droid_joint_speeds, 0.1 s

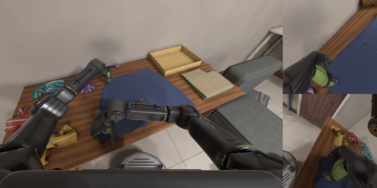R joints 51 -1 -81 99 59 -66 -11, 253 195 806, -1 0 -100, -22 98 0, 49, tips 15 15 124, 21 79 125, 4 79 125, -12 80 122, -27 82 109. L joints 58 27 -55 62 34 -63 41, 671 245 807, 0 -1 -100, -98 -18 0, 49, tips 15 -15 124, 21 -79 126, 4 -79 125, -12 -79 122, -27 -81 109. Torso joints 389. Base. Head 0 52. Camera 98 2 1351, 62 0 -79, 0 -100 0

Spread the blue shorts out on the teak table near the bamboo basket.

[-0.03, 0.01, -0.02, -0.05, -0.01, 0.04, -0.05, 0.50, 0.000, 0.000, 0.000, 0.000, 0.000, 0.000, 0.000, 0.000, 0.000, 0.000, 0.000, 0.000, 0.000, 0.000, 0.000, -0.02, -0.01, -0.02, -0.06, -0.06, 0.09, 0.01, 0.49, 0.000, 0.000, 0.000, 0.000, 0.000, 0.000, 0.000, 0.000, 0.000, 0.000, 0.000, 0.000, 0.000, 0.000, 0.000, 0.000, 0.000, 0.000, 0.00, 0.00, 0.00]
